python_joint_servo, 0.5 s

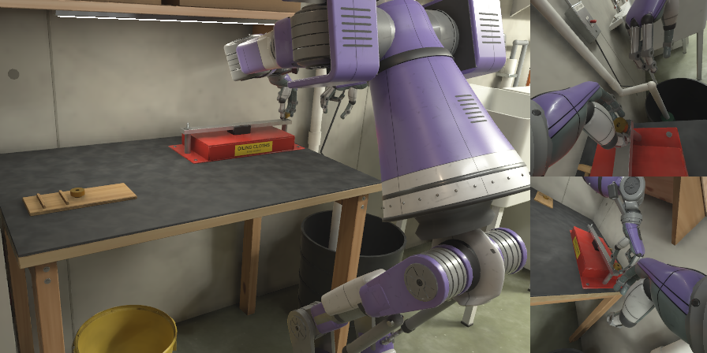R joints 101 75 -84 97 122 -36 -51, 533 -279 110, 15 20 -97, 62 74 25, 43, tips 15 18 124, 24 76 126, 7 75 125, -10 40 66. L joints 106 -2 -78 51 78 -53 -13, 620 -151 94, 0 0 -100, -47 88 0, 31, tips 14 -22 125, 24 -67 126, 6 -69 125, -10 -42 57. Torso joints 358. Base. Camera -628 776 433, 77 -53 -34, -55 -83 7
right.servo_j([1.755, 1.312, -1.458, 1.701, 2.128, -0.620, -0.893])
right.gripper.move(0.043)
right.move_thumb(0.015, 0.018, 0.124)
right.move_index(0.024, 0.076, 0.126)
right.move_middle(0.007, 0.075, 0.125)
right.move_ring(-0.010, 0.040, 0.066)
left.servo_j([1.853, -0.028, -1.360, 0.889, 1.369, -0.930, -0.235])
left.gripper.move(0.031)
left.move_thumb(0.014, -0.022, 0.125)
left.move_index(0.024, -0.067, 0.126)
left.move_middle(0.006, -0.069, 0.125)
left.move_ring(-0.010, -0.042, 0.057)
torso.move(0.358)
base.move(0.000, 0.000, 0.000)

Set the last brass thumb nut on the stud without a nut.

left.gripper.move(0.045)
left.move_thumb(0.015, -0.017, 0.125)
left.move_index(0.024, -0.077, 0.126)
left.move_middle(0.007, -0.076, 0.125)
left.move_ring(-0.010, -0.040, 0.066)
